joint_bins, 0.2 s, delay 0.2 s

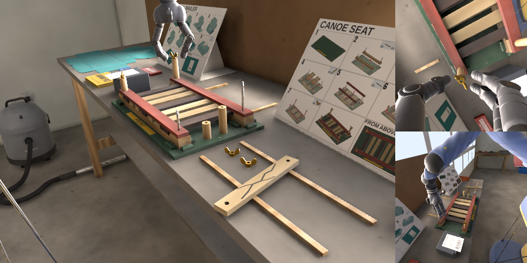R joints 124 -4 -127 86 -54 36 30, 783 172 964, -1 -1 -100, -87 50 0, 43, tips 0 -34 176, 15 32 178, -15 32 178. Torso joints 594. Base. Camera 256 -957 1244, 42 80 -43, 86 -50 -8

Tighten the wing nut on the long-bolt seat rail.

128 128 128 128 129 128 126 68 128 130 128 128 127 128 128 126 128 128 128 128 128
